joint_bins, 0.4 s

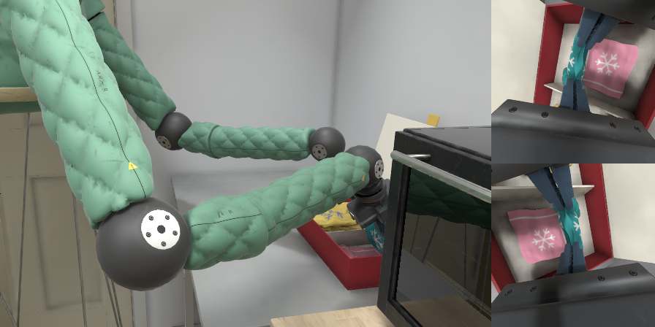R joints 16 35 -29 98 33 -61 -59, 796 -286 97, 52 19 -83, 85 -8 52, 3. L joints 34 4 -56 81 16 -65 -43, 805 -208 101, 47 -30 -83, -85 7 -51, 3. Torso joints 938. Base. Camera 199 -1071 506, 30 92 -26, 95 -31 1

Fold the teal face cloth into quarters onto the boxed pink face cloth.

128 129 126 127 137 118 128 0 126 128 128 127 137 120 127 1 128 128 128 128
